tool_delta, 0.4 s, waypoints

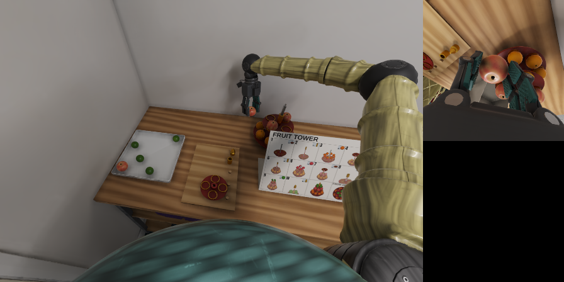R 210 619 743, 11 97 -23, 88 1 47, 52. Base. Head -13 50. Camera 817, 0 76 65, 100 0 0

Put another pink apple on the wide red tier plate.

R456594500495500487496 B500500500
